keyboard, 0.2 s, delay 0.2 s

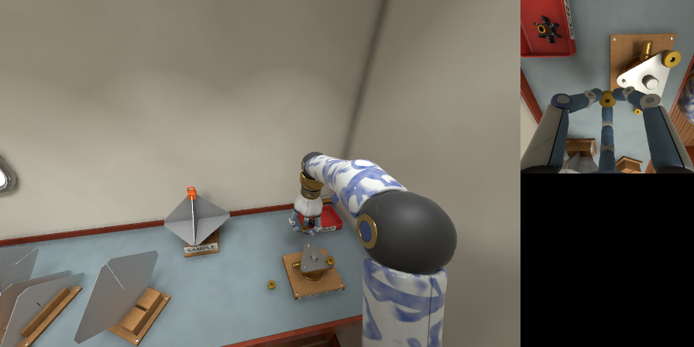R 155 527 478, 1 100 0, -35 0 -94, 19, tips 0 -17 146, 15 9 146, -16 10 146. Base. Camera 668, 0 54 84, 100 0 0

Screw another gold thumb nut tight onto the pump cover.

> d2 f4 s7 q8 x15
